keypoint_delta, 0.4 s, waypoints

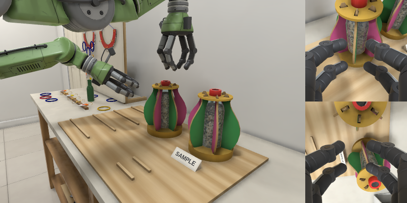R 76 54 619, 2 100 1, 85 -2 53, 29, tips 19 -22 146, 18 22 147, -18 22 146, -18 -23 146. L -71 143 685, 86 50 7, 8 0 -100, 24, tips 19 20 147, 18 -20 147, -18 -20 146, -18 19 146. Base. Camera 1066, 0 27 96, 100 -1 0

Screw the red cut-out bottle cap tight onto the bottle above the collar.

R506499493502499499494501494t500499500i500500500m500500500r500500500 L501500501499500504500500495t500500500i500500499m500499500r500500500 B500500500
